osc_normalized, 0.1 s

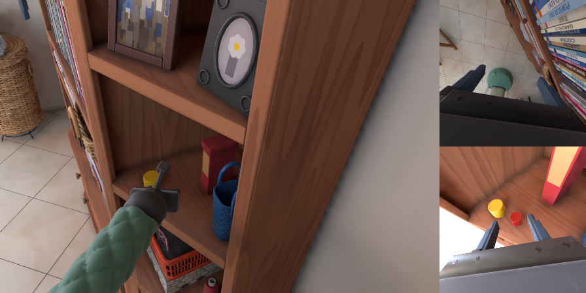R 503 -732 75, 79 17 -59, 22 -98 0, 61. L 828 -82 341, 0 0 -100, 0 -100 0, 110. Camera -59 -995 754, 75 16 -64, 27 -96 7

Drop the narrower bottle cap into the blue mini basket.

[0.051, 0.005, -0.059, 0.000, 0.000, 0.000, -0.11, -0.002, 0.003, 0.002, 0.000, 0.000, 0.000, -1.00]
